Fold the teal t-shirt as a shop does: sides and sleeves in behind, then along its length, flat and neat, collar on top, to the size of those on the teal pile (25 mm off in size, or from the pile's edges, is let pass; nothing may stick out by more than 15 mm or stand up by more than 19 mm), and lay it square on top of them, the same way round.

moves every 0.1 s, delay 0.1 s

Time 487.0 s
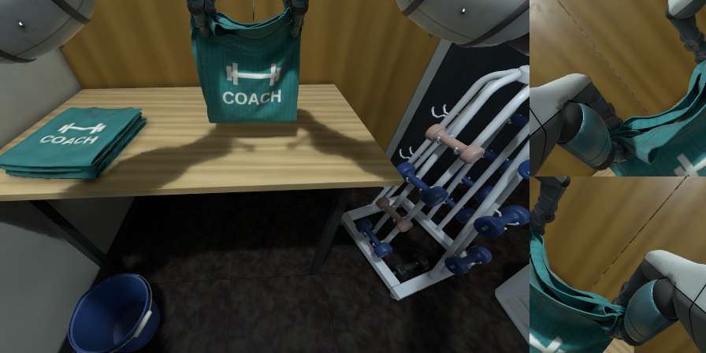C544 R515521407498588547474454585003t521537655i530560654m506562655e621525312 L464522404498588548484547413006t521462654i531436655m505434654e369531300 E497544

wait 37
B503500502
B512501507
L499501501499500500500 B525501513
B537502520
B548503526
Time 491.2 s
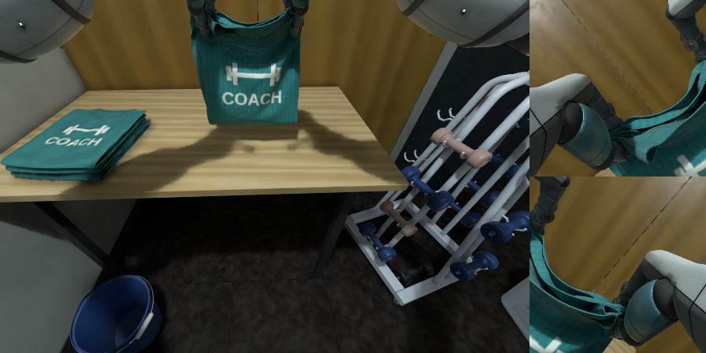C544 R515520407497588548474453585003t522537655i530560654m506562655e619525317 L464522404498588548484547413006t521462654i531436655m505434654e367531302 E497544

L499503504 B556504531
B561505533
B562505534
B561505534
B557505532
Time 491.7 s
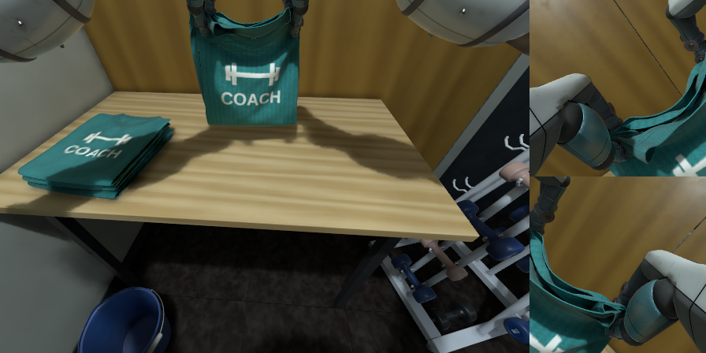C544 R515521407498588547474454585003t522537655i530560654m506562655e619525317 L464523404498588547484546413006t521462654i531436655m505434654e367531301 E497544

B551504528
B542503523
B530502517
B518501511
hold
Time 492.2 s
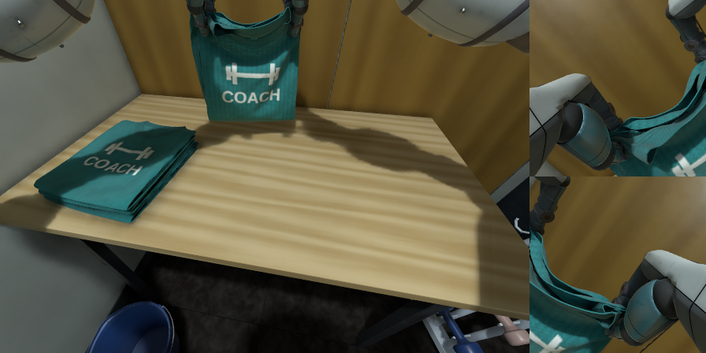C544 R515522407498589546474455585003t522537655i530560654m506562655e621525312 L464523404498589546484546412006t521462654i531437655m505434654e369531299 E497544

hold
hold
hold
hold
hold
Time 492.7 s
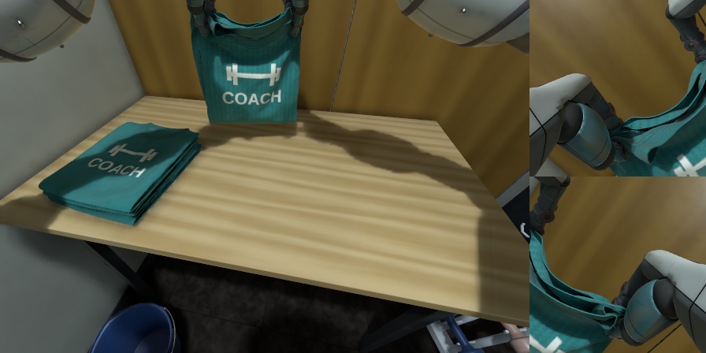C544 R515521407498588547474454585003t522537655i530560654m506562655e621525313 L464522404498588547484546413006t521462654i531437655m505434654e369531300 E497544

hold
hold
hold
hold
hold
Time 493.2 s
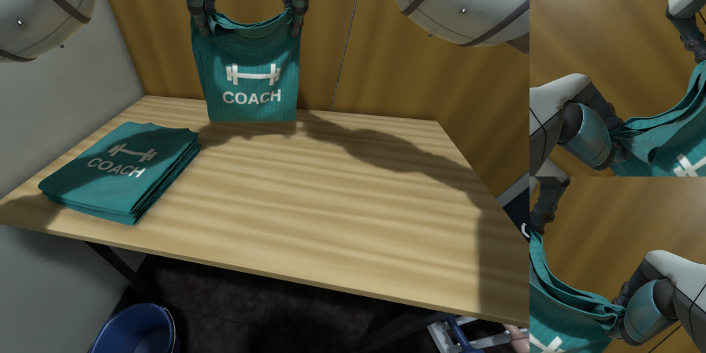C544 R515521407498588547474454585003t522537655i530560654m506562655e621525312 L464522404498588547484546413006t521462654i531437655m505434654e369531300 E497544

E512497
E538493
E571487
E597483
E606481
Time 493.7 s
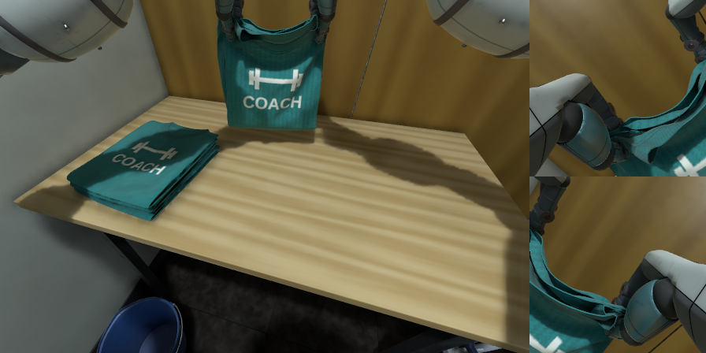C542 R546522401506588547490454588003t522537655i530560654m506562655e634526288 L496523407507588547468546417006t521462654i531437655m505434654e384532322 E508542

E595483
E566488
hold
hold
hold
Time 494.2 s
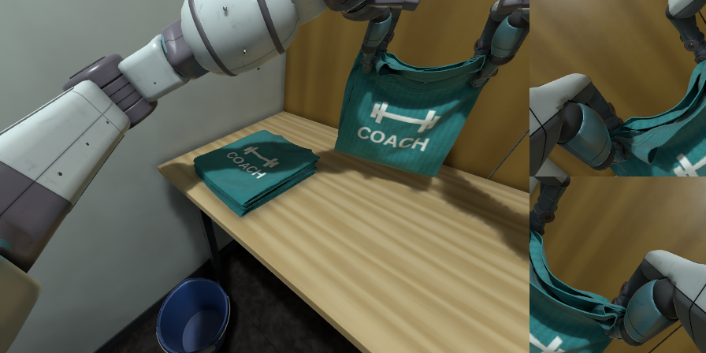C538 R608523369524588541525454585003t522537655i530560654m506562655e645527231 L564525394524588540439546436006t521462654i531437655m505434654e427533358 E530538

hold
hold
hold
hold
hold
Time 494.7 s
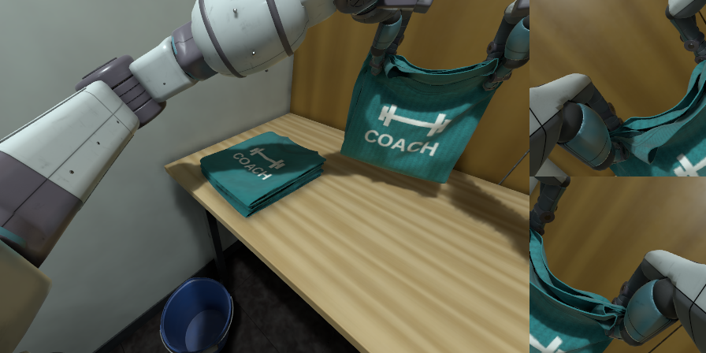C538 R610523367524588540526454585003t522537655i530560654m506562655e645527229 L566525393525588540438546437006t521462654i531437655m505434654e429533359 E531538

hold
hold
hold
hold
hold
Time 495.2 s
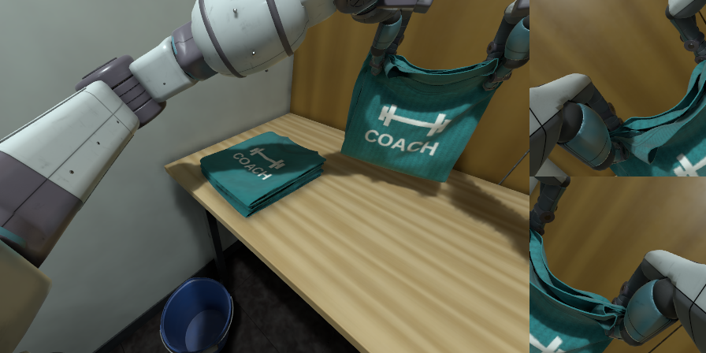C538 R610523367524588540526454585003t522537655i530560654m506562655e645527229 L566525393525588540438546437006t521462654i531437655m505434654e429533359 E531538

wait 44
R496499500 L496499501
R492499501 L492499501
R489498501500501500500 L489499502500501500500
R487498501 L488499502
R486498501 L487498503500501500500
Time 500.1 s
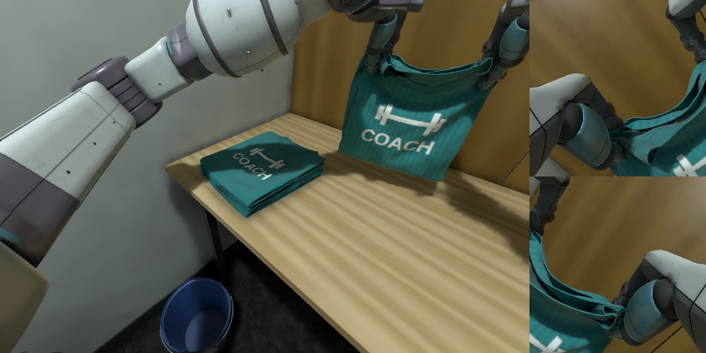C538 R607523367524588540527454585003t522537655i530560654m506562655e644526232 L563524394525588540437546437006t521462654i531437655m505434654e425534359 E531538

R485498501500501500500 L486498502
R484498501 L485498502500501500500
R483498501500501500500 L483498503
R482498501e494494511 L482498503500501500500
R481498501500502499500e494492511 L482498503
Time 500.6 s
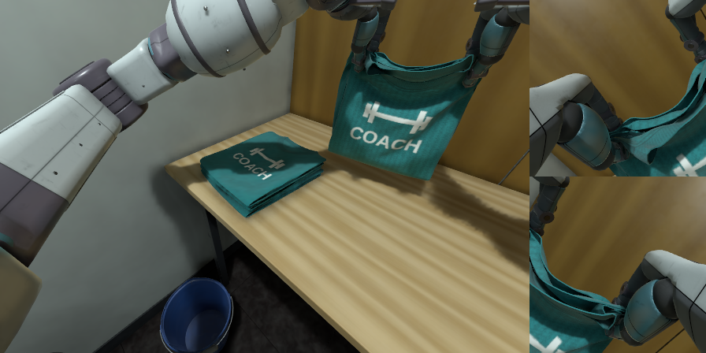C538 R598522368525588540529454584003t522537655i530560654m506562655e642525237 L555523395526588540436546438006t521462654i531437655m505434654e417535357 E531538

R479497501e493492513 L481497503499502501500e479497495
R478497501499501500500e492493514 L479498503
R478497500499501500500e492495514 L479496503500501500500
R477498500500502500500e491494515 L479499502500502500500
R477498500e491493514 L478498503
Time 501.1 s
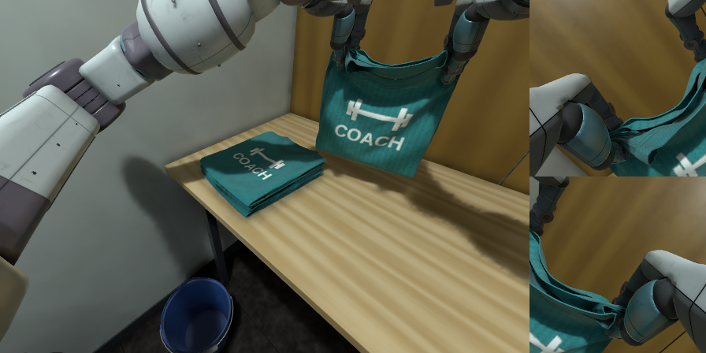C538 R587520368526588539531454583003t522537655i530560654m506562655e637521244 L544522397526588539435546440006t521462654i531437655m505434654e406534354 E531538

R475498500500501500500e489493516 L476498503500501500500
R475496500500502500500e489492516 L476496502500502500500
R474497499 L475497502
R474498499499502500500 L475499502500502500500
R473497500 L475497502500502500500
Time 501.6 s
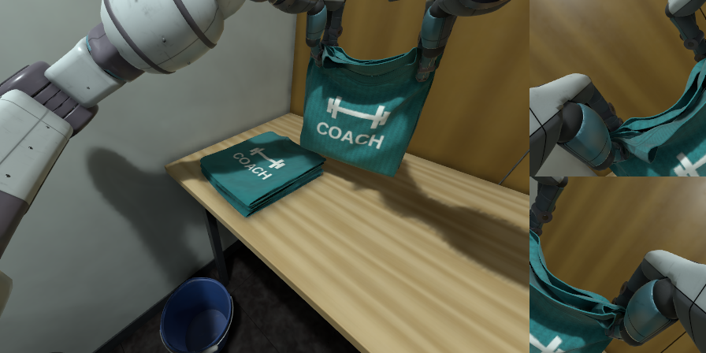C538 R573519368527588538533454582003t522537655i530560654m506562655e631518253 L531521398528588538433546442006t521462654i531437655m505434654e393535349 E531538

R472498499500502500500 L474498502
R472497498e484489517 L474498502500502500500
R472497498500502499500 L474498501
R472498498 L473498501499502500500
R472500498499502500500 L474499501
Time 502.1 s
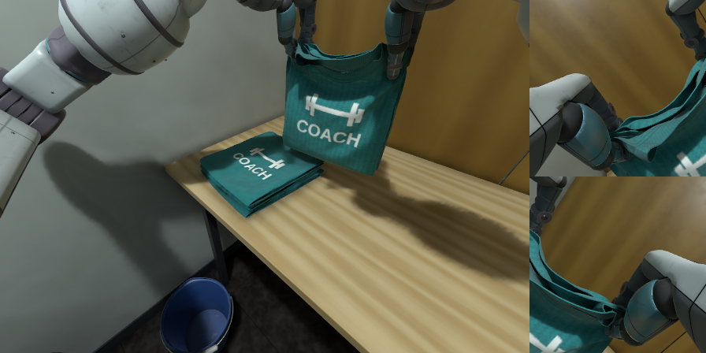C538 R558518367529588537536454581003t522537655i530560654m506562655e623514262 L517520399529588537431546444006t521462654i531437655m505434654e381536343 E531538

R472499498 L474499501500502501500e476499485
R471499498500502500500 L474499501e476496484
R471499497500502500500 L473499500500502500500e478499484
R471499497500502500500 L473499500500502500500e479500484
R471500497500502500500e479480512 L474500501500502500500
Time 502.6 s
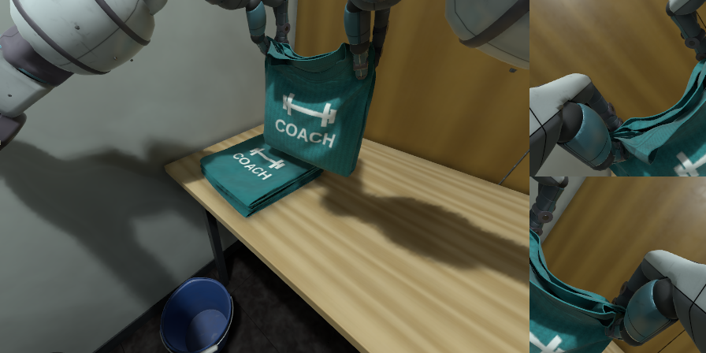C538 R542518366530588536539454580003t522537655i530560654m506562655e613510272 L502520399530588536429546447006t521462654i531437655m505434654e368536334 E531538

R471501497500502500500e479467506 L474500500499502500500
R471498496500502500500e478459502 L474500500499503500500
R471498495500502500500e475458501 L473499500
R471499495500503500500e475468504 L473500499500502500500
R472500496e474483510 L474500499500502500500
